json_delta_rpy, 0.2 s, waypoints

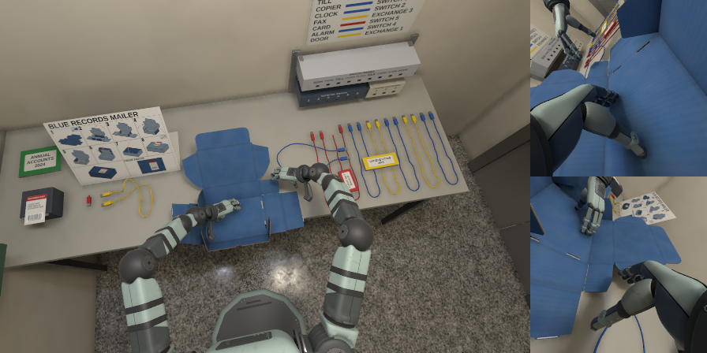R 623 -227 938, 4 7 -100, 52 85 8, 81, tips 13 -10 103, 18 87 105, 3 90 105, -11 90 102. L 557 14 862, 3 -5 -100, -40 92 -6, 81, tips 12 14 101, 18 -89 104, 4 -89 106, -10 -90 102. Base. Camera 234 -78 2084, 35 -6 -94, -19 -98 0

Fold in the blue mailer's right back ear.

{"right": {"position": {"x": 32.1, "y": -6.2, "z": 0.9}, "rotation": {"roll": -0.2, "pitch": -0.2, "yaw": 0.6}, "thumb": {"thumb_x": 0.0, "thumb_y": -0.1, "thumb_z": -0.4}, "index": {"index_x": 0.3, "index_y": 3.0, "index_z": -1.1}, "middle": {"middle_x": -0.1, "middle_y": 0.2, "middle_z": 0.0}, "ring": {"ring_x": 0.4, "ring_y": 0.8, "ring_z": -0.3}}, "left": {"position": {"x": -1.3, "y": 2.3, "z": -13.8}, "rotation": {"roll": 1.7, "pitch": 1.4, "yaw": 0.1}, "thumb": {"thumb_x": -0.4, "thumb_y": 0.9, "thumb_z": -0.4}, "index": {"index_x": -0.1, "index_y": 0.6, "index_z": 0.2}, "middle": {"middle_x": -2.0, "middle_y": -5.9, "middle_z": -0.1}, "ring": {"ring_x": 0.1, "ring_y": 0.5, "ring_z": 0.0}}, "base": {"forward": -0.1, "left": 0.1, "turn_left": 0.0}}
